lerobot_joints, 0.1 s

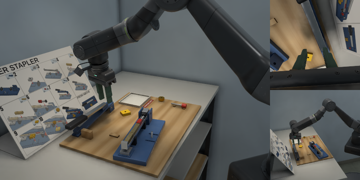R joints -43 59 53 -7 70 -71, 598 383 938, 6 -12 -99, 89 45 0, 39. Torso joints 489. Base. Camera -324 558 1349, 88 -28 -38, -31 -95 -1
{"j1.pos": -43.4, "j2.pos": 58.8, "j3.pos": 53.2, "j4.pos": -7.5, "j5.pos": 70.3, "j6.pos": -70.6, "grip.pos": 36, "t1.pos": 488.7, "forward.pos": 0.0, "left.pos": 0.0, "turn_left.pos": 0.0}

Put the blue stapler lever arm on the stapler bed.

{"j1.pos": -43.2, "j2.pos": 60.4, "j3.pos": 50.3, "j4.pos": -8.6, "j5.pos": 69.5, "j6.pos": -85.9, "grip.pos": 36, "t1.pos": 488.7, "forward.pos": 0.0, "left.pos": 0.1, "turn_left.pos": 0.0}
